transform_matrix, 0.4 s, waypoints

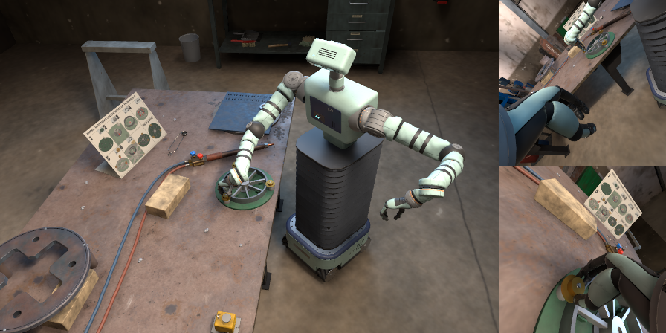R 601 -149 58, 0 0 -100, 17 -98 0, 20, tips 4 23 103, 19 57 105, 4 53 103. L 299 519 242, 0 0 -100, -64 77 0, 19, tips 13 -24 104, 18 -56 106, 3 -55 105. Base. Camera 1231 957 1361, -43 -61 -67, -78 63 -7
right matrix: 0.985 0.174 0.002 0.601 0.174 -0.985 -0.002 -0.149 0.001 0.002 -1.000 0.058; gripper: 0.020; thumb: 0.004 0.023 0.103; index: 0.019 0.057 0.105; middle: 0.004 0.053 0.103
left matrix: -0.766 -0.643 -0.002 0.299 -0.643 0.766 0.004 0.519 -0.001 0.004 -1.000 0.242; gripper: 0.019; thumb: 0.013 -0.024 0.104; index: 0.018 -0.056 0.106; middle: 0.003 -0.055 0.105
base: 0.000 0.000 0.000

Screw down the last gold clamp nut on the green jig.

right matrix: 0.985 0.175 0.000 0.602 0.175 -0.985 0.004 -0.147 0.001 -0.004 -1.000 0.098; gripper: 0.041; thumb: 0.011 0.012 0.104; index: 0.020 0.067 0.105; middle: 0.005 0.066 0.105
left matrix: -0.766 -0.643 -0.002 0.300 -0.643 0.766 0.004 0.519 -0.001 0.004 -1.000 0.242; middle: 0.004 -0.055 0.105
